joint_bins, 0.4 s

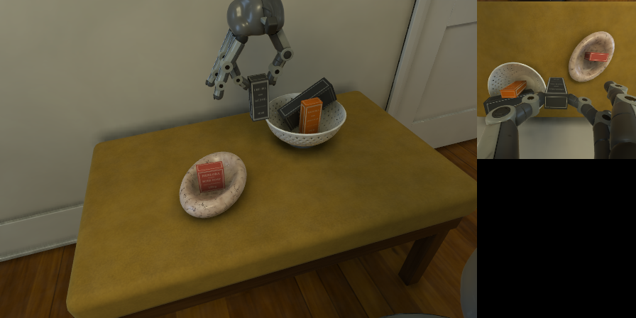R joints -9 46 8 82 -24 61 -85, 686 151 248, 1 0 -100, 5 100 0, 36, tips 0 -32 175, 30 96 176, 0 28 178, -30 103 173. Torso joints 565. Camera 77 337 543, 75 -15 -64, -26 -96 -7

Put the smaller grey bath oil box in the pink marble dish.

95 135 121 126 135 118 161 36 128 128 128 128 128 128 128 128 128 128 128 128 127
